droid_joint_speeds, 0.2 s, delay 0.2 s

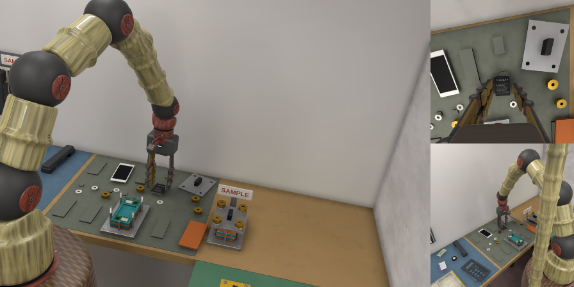R joints -5 27 30 86 0 37 -9, 625 56 37, 0 0 -100, 25 -97 0, 48. Torso joints 206. Base. Camera -430 -691 883, 78 41 -47, 52 -85 12

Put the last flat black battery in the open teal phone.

[0.00, 0.00, 0.00, 0.00, 0.00, -0.01, 0.00, 0.64, 0.000, 0.000, 0.000, 0.00]
